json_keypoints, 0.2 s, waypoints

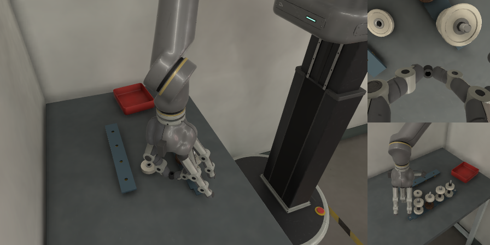R 577 204 89, -1 0 -100, -78 63 1, 11, tips 0 -19 176, 30 94 176, 0 15 177, -30 103 173. Base. Camera 725 641 629, -29 -72 -63, -94 35 2
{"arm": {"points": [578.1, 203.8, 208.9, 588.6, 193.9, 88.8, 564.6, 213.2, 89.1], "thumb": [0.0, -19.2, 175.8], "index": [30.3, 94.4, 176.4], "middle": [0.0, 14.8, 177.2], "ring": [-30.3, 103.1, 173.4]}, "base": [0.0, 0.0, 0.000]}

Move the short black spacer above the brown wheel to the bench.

{"arm": {"points": [588.1, 218.6, 170.8, 595.0, 211.5, 50.8, 580.3, 225.8, 50.8], "thumb": [0.0, -10.1, 171.6], "index": [30.3, 94.4, 176.3], "middle": [0.0, 2.3, 171.8], "ring": [-30.3, 108.7, 169.7]}, "base": [-0.1, 0.0, 0.001]}
